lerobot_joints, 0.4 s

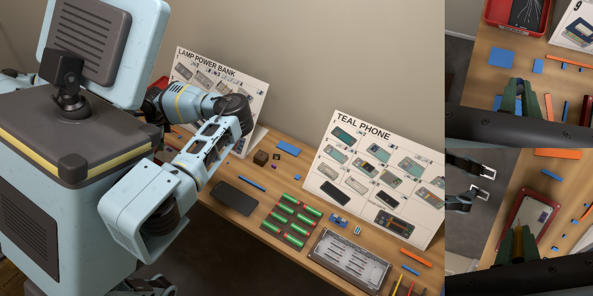R joints 113 1 -105 100 89 -74 -28, 363 72 105, 0 1 -100, 80 61 0, 13. L joints 58 69 -55 130 46 -75 59, 434 318 86, 43 0 -90, 0 -100 0, 10. Torso joints 455. Base. Camera -218 -632 1075, 54 40 -75, 59 -81 -1
{"right_j1.pos": 112.7, "right_j2.pos": 0.7, "right_j3.pos": -105.4, "right_j4.pos": 99.9, "right_j5.pos": 89.4, "right_j6.pos": -73.9, "right_j7.pos": -28.3, "right_grip.pos": 12, "left_j1.pos": 58.3, "left_j2.pos": 69.3, "left_j3.pos": -55.2, "left_j4.pos": 129.9, "left_j5.pos": 45.9, "left_j6.pos": -74.9, "left_j7.pos": 58.6, "left_grip.pos": 9, "t1.pos": 454.5, "forward.pos": 0.0, "left.pos": 0.0, "turn_left.pos": 0.0}

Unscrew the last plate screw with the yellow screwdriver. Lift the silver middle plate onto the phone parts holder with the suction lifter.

{"right_j1.pos": 113.5, "right_j2.pos": 7.5, "right_j3.pos": -106.2, "right_j4.pos": 106.8, "right_j5.pos": 88.2, "right_j6.pos": -73.5, "right_j7.pos": 25.4, "right_grip.pos": 0, "left_j1.pos": 58.3, "left_j2.pos": 69.3, "left_j3.pos": -55.1, "left_j4.pos": 130.0, "left_j5.pos": 45.9, "left_j6.pos": -74.9, "left_j7.pos": 58.7, "left_grip.pos": 0, "t1.pos": 454.4, "forward.pos": 0.0, "left.pos": 0.1, "turn_left.pos": 0.0}
